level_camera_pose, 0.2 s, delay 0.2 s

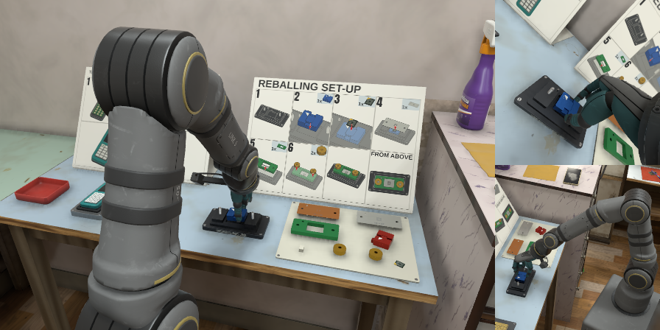R -18 471 689, -7 100 2, 29 0 96, 17, tips 11 19 105, 13 58 105, 5 38 53. Base. Camera 504, 0 46 89, 100 1 0
R496618422493600502529500596017t500500500i500500500m500500500 B500500500

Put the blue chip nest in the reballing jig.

R496619423497600508533494594002t501512498i501488497m500500501
